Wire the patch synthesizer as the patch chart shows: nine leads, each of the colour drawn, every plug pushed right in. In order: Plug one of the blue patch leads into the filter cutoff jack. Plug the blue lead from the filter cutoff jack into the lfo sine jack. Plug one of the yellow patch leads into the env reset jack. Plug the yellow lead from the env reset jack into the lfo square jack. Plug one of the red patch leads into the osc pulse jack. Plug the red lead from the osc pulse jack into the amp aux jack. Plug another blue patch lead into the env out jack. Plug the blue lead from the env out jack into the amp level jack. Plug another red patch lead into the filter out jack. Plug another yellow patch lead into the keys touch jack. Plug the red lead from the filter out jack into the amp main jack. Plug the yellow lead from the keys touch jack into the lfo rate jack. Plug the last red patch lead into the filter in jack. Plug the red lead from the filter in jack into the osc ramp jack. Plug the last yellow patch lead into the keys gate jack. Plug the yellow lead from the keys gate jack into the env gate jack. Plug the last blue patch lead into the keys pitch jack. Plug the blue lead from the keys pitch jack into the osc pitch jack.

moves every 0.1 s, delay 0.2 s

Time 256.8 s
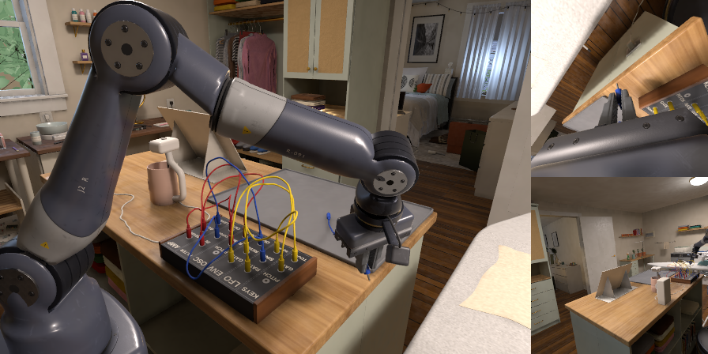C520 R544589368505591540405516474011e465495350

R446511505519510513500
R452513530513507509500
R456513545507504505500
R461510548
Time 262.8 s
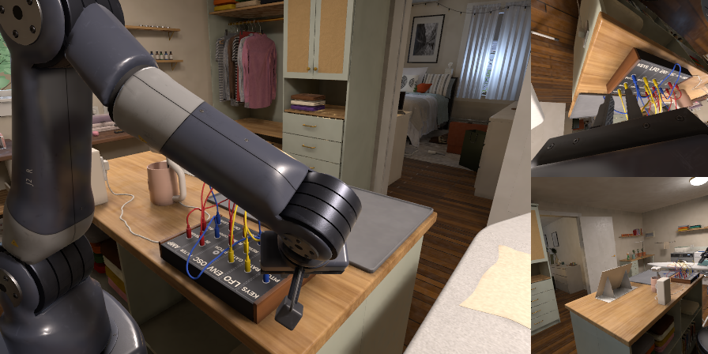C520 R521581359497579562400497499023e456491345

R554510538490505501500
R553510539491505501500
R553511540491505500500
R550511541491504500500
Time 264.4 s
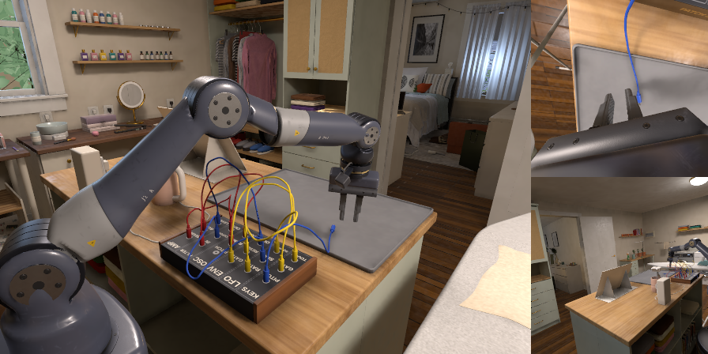C520 R554598441500600508404498527023e482522396

R496531522496502500500
R500524509
R501511502
hold
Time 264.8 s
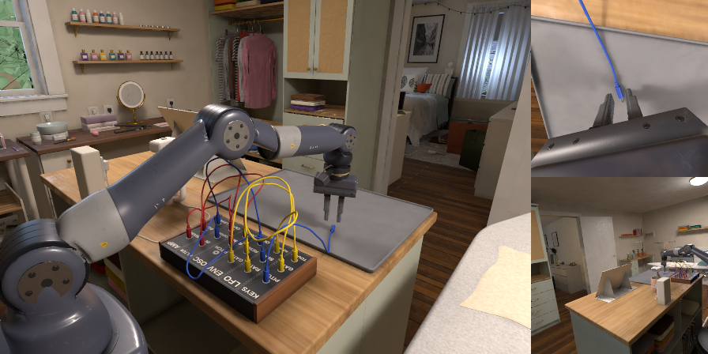C520 R551610454500600500405500531023e484534406

hold
R500499499
hold
hold
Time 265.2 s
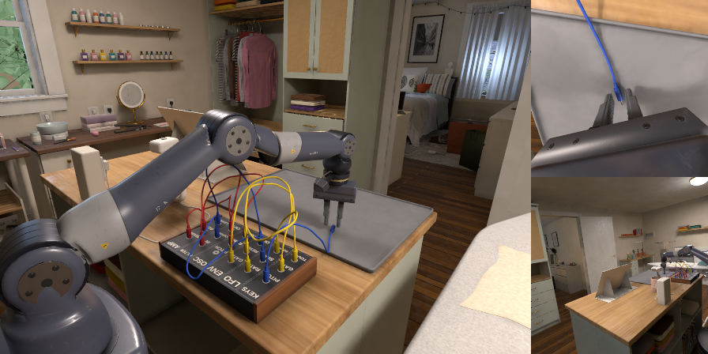C520 R551612455500600500405500531023e484535406

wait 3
R499499499
hold
hold
R501501501
R502503503
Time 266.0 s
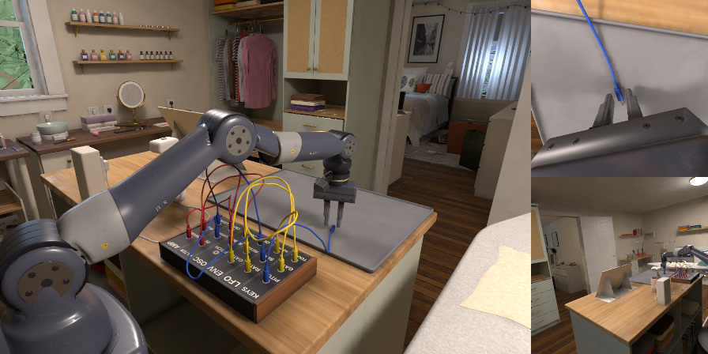C520 R551612455500600500405500531023e484534406

R501504503
R499505500
R499506499
R500506499
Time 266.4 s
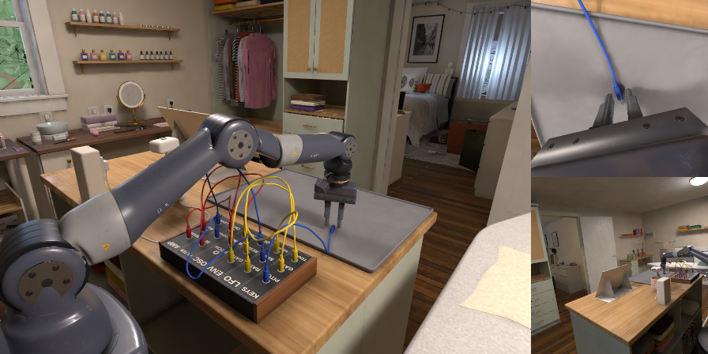C520 R552614456500600500405500531023e485537406

R500506499
R500504499
R499502499
hold
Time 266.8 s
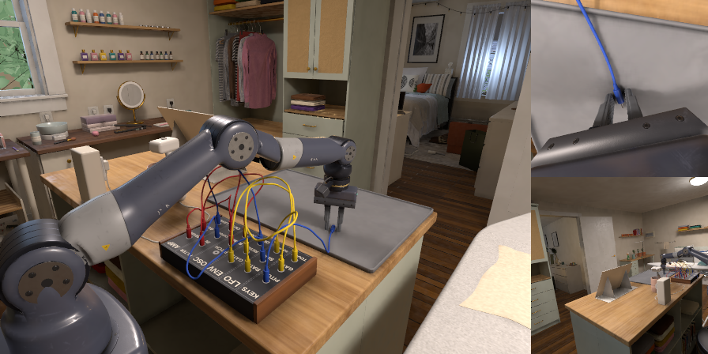C520 R552616456500600500405500531023e485538407

hold
hold
hold
R499501500500500501477
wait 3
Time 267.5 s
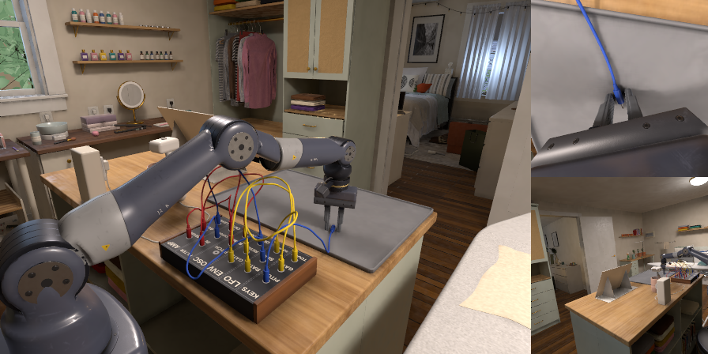C520 R552616456500600500405500531015e485538407

hold
hold
R499494498500498500500
R500481495500495500500
R503471488501486500500
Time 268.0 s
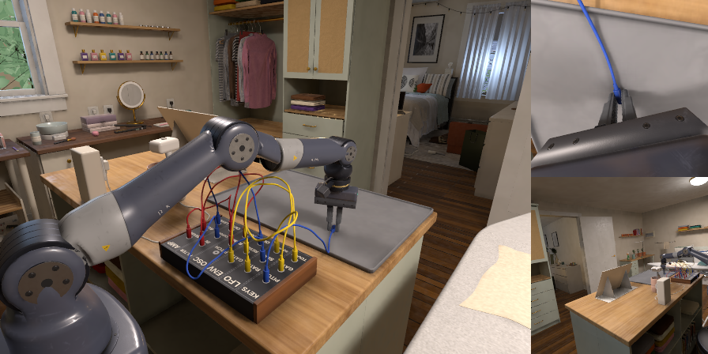C520 R552616455500600500405500530011e485538407

R506470480501474500500
R510478471500465500500
R512489463500462500500
R514497458500461500500
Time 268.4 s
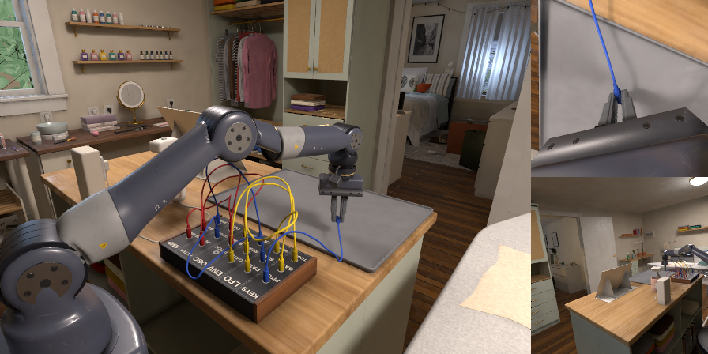C520 R555605448500600500400500495011e485531401

R514501458500461499500
R512509465500462499500
R509519476500465499500
R505526485500474500500
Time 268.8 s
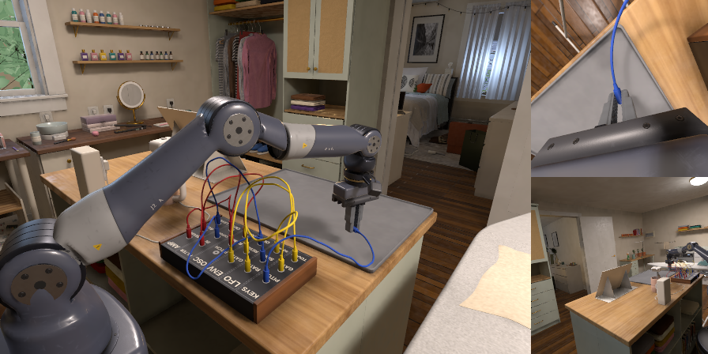C520 R561606431500600501419500442011e487527393

R502524491500486500500
R501517494
hold
hold
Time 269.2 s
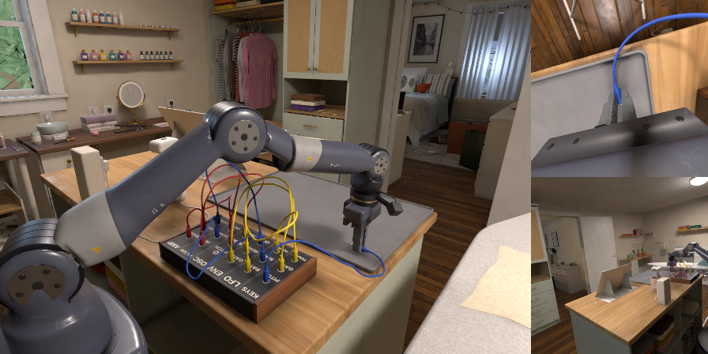C520 R562616426499600500436500423011e490530391

R499499500
R499500500500499500500
hold
hold
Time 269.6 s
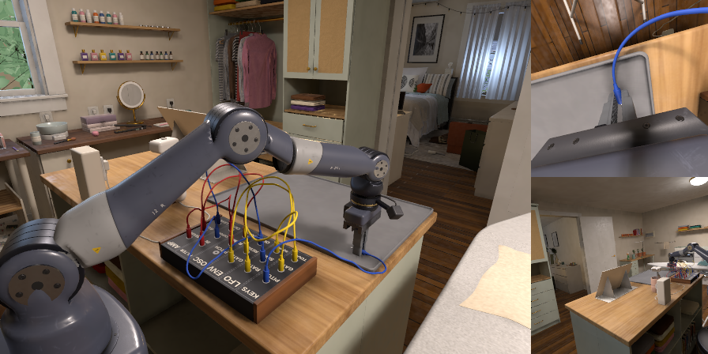C520 R562616426499600500436500423011e490530391

hold
R499499500500500500512
hold
R500500499
hold
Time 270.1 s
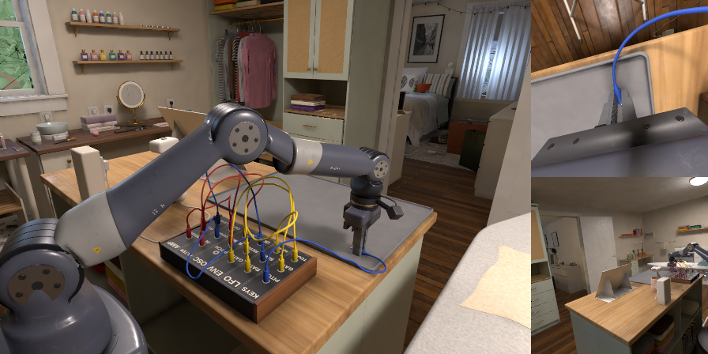C520 R562616426499600500437500423016e490530392

R500495499
R499482499499500499500
R499468499497500496500
R499461500492500489500
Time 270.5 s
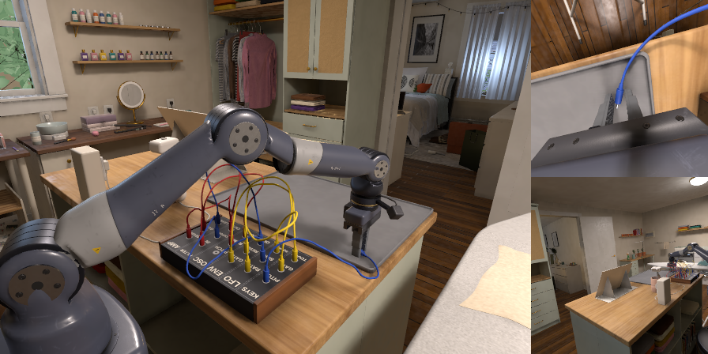C520 R563615426499600500437499423023e489529391

R499462499486501482500
R500470498483501479500
R503482496481500478500
R507498494481500477500
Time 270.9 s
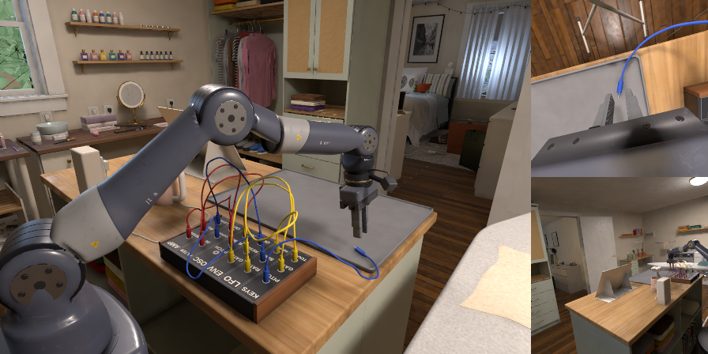C520 R563599426518597485436500423023e480518394

R507510493482501478500
R502520497483501479500
R496525502485500482500
R494525504491500489500
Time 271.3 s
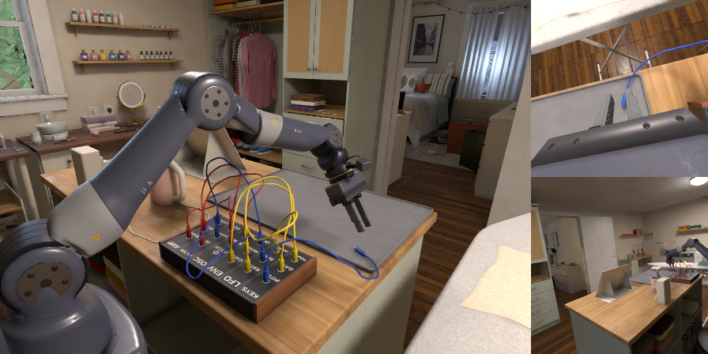C520 R565600424547579461436500423023e475518402

R495521503
R497512501499500499500
hold
hold
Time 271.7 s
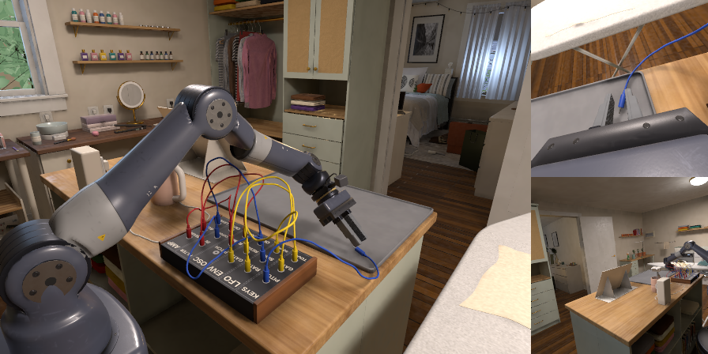C520 R563610426557567453436500423023e475524407

hold
hold
R499501499504507503500
R499501500507514506500
R499502500508516507500
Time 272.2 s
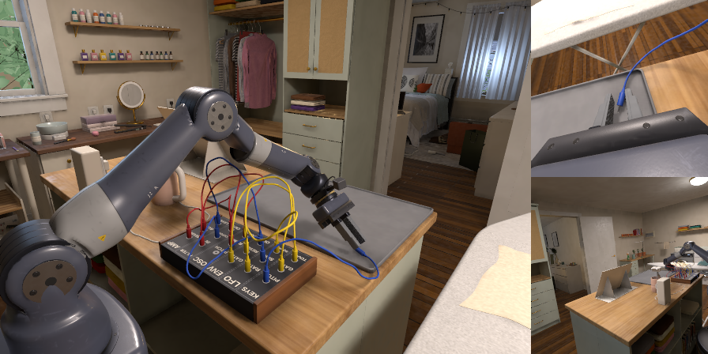C520 R563610426557567452436500424023e476524407

R499501500509516507500
R499501500509516507500
R499501500508515507500
R499503500505510504500
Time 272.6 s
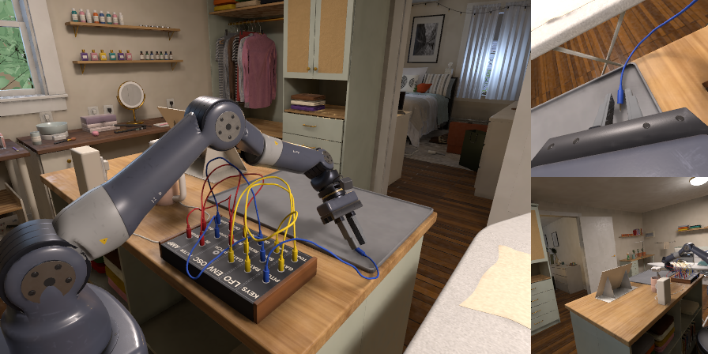C520 R563611426537578450419501442023e481531407

R499504500
R499506499
R499507499
R500506499
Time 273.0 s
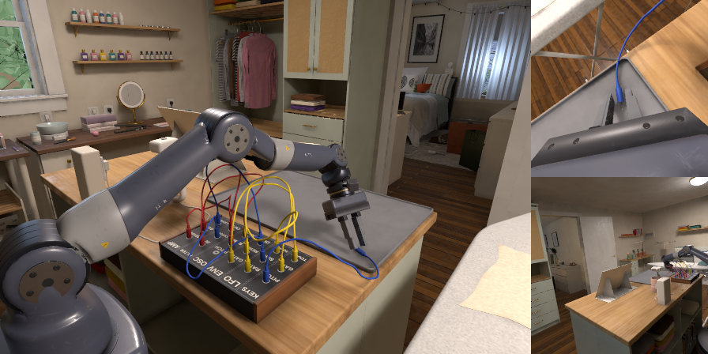C520 R563613426527583451412500452023e483534407

R500504499
hold
hold
hold
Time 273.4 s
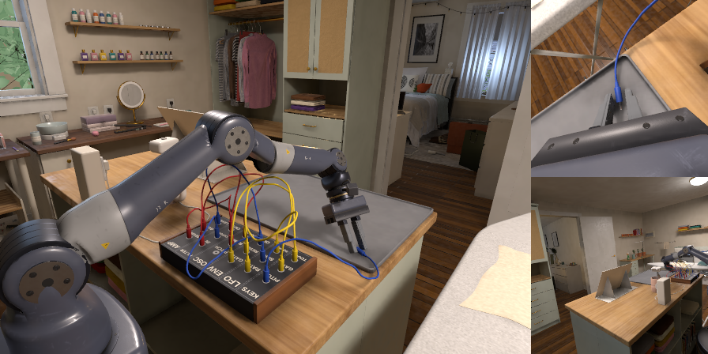C520 R562615426527583451412500452023e483535407

hold
hold
hold
R499499500501501500500
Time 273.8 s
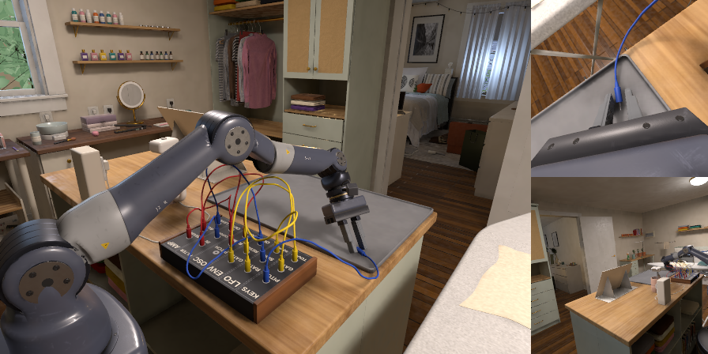C520 R563615426527583451412500452023e483535407

R497492503504505498500
R494483506509511496500
R494481505515520494500
R495487501520527493500
R496490499522532494500
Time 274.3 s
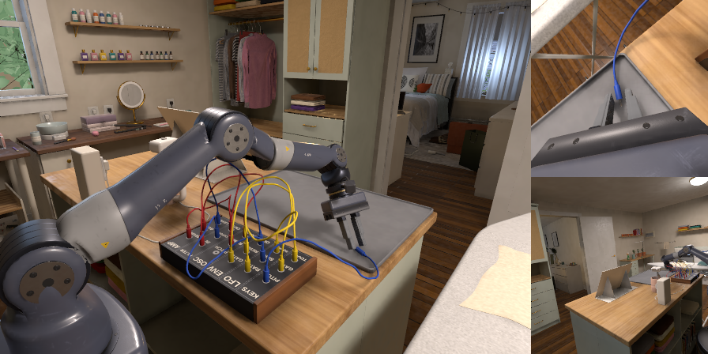C520 R561610428525586456407508463023e482531405

R497490500522534496500
R498491499521535498500
R498491499520535499500
R499490499519536501500
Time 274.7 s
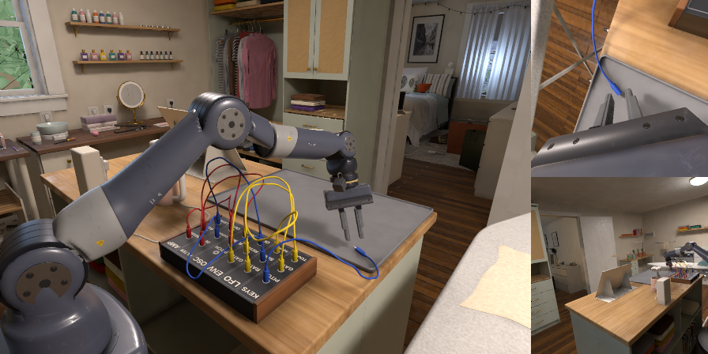C520 R560606428516596475403520515023e483524398

R499490498519536504500
R500491498518537506500
R500492497516537508500
R501493497515536510500
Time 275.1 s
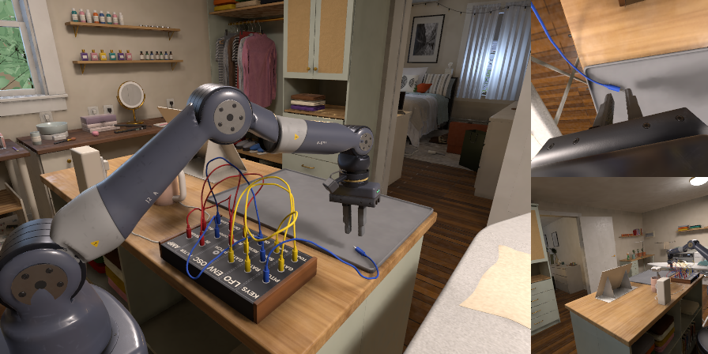C520 R559602428505600498426505567023e484520391

R501494496514535512500
R502496494513536514500
R503498493512536516500
R503500494511535518500
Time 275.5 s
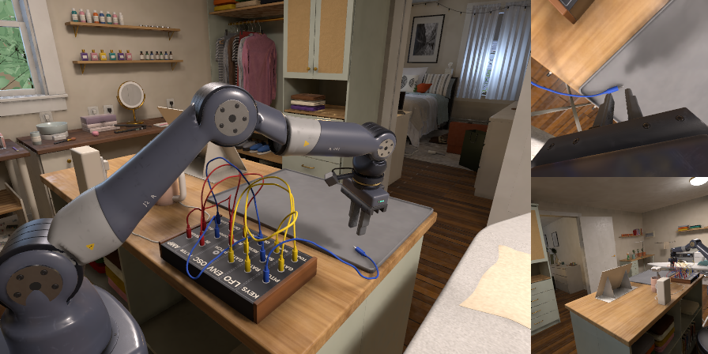C520 R560600427494598520474479594023e488521384

R503501494510534520500
R503502495509532522500
R503504496508531524500
R502505498507531526500
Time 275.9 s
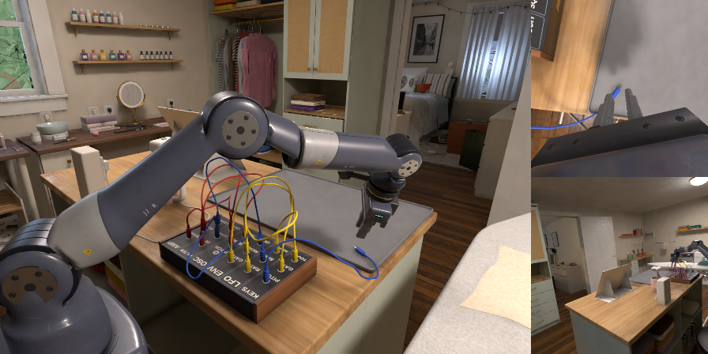C520 R562600424484590541532466588023e493526377

R502506500506530527500
R502508502505527527500
R501511502504524526500
R499515503503516519500
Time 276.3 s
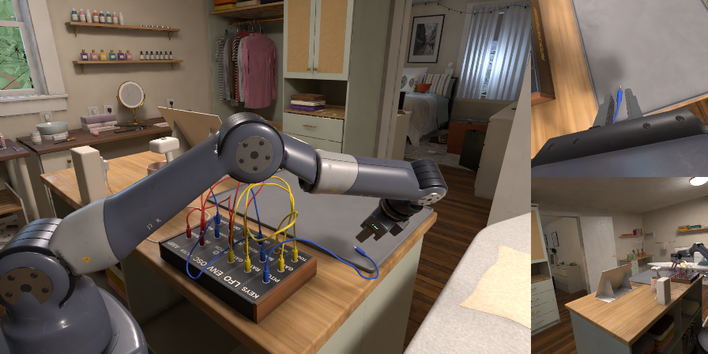C520 R563603424474576559578481559023e499535373

R499516503502509511500
R499511502501504505500
hold
hold
